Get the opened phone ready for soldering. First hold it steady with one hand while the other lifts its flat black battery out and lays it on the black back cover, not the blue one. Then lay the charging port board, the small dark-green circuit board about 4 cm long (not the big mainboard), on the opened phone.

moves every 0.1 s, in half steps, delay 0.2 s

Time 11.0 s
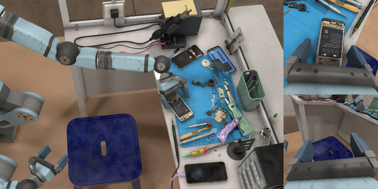C561 R433878390554507584579463452094e314908346 L556875446541564435416500446094e438848489

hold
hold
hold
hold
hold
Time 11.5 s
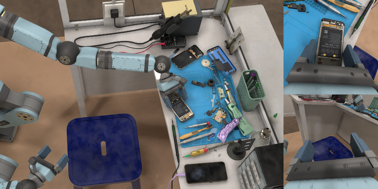C561 R433878390554507584579463452094e314908346 L556875445541564434415500447070e438848489

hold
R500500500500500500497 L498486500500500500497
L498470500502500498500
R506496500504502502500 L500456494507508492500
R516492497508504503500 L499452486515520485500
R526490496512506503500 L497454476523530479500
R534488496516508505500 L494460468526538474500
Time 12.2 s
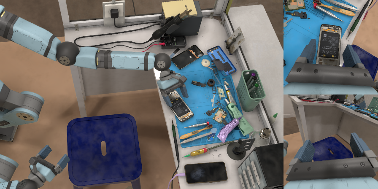C561 R435877389555505583579466449094e315908347 L556866444540565435412508453071e439846488

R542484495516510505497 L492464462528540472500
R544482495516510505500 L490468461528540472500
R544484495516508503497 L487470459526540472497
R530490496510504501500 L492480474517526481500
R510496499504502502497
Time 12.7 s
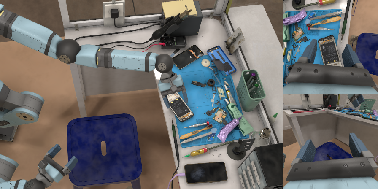C561 R446872388562495578576477439085e323909352 L553856434535571439409540495067e441838485

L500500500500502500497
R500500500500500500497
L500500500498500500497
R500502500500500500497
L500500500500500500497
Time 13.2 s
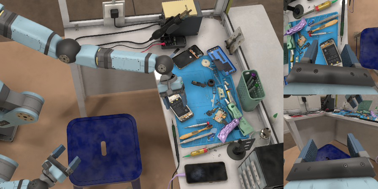C561 R447872388562493578575479438079e324909353 L553856433534572439410543500058e441837484

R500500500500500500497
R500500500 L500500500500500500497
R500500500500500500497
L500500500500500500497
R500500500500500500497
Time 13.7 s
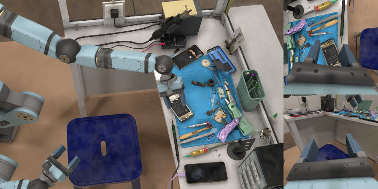C561 R447872388562494578575479438070e324909353 L553856433534572439410543500052e441837484

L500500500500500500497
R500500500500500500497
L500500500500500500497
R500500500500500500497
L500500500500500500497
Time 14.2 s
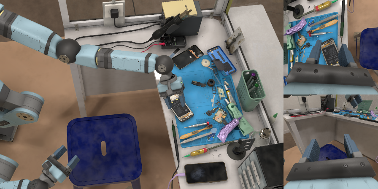C561 R447872388562493578575479438064e324909353 L553856433534572439410543500043e441837484

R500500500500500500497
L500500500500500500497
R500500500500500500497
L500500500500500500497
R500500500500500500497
